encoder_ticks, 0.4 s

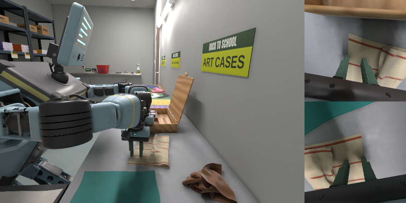R joints 139 36 -105 108 99 -76 -10, 502 -133 17, 2 7 -100, -98 17 0, 29. L joints 127 15 -90 88 93 -87 -27, 529 10 17, -1 -6 -100, 98 -17 0, 29. Torso joints 277. Base. Camera 524 -751 398, 7 97 -23, 100 -6 2
3626,2452,853,3272,3176,1182,1932,29,3488,2218,1025,3054,3104,1056,1746,29,277,0,0,2048

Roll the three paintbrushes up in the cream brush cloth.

3620,2452,850,3272,3169,1187,1932,29,3482,2218,1022,3053,3098,1060,1746,29,277,0,0,2048
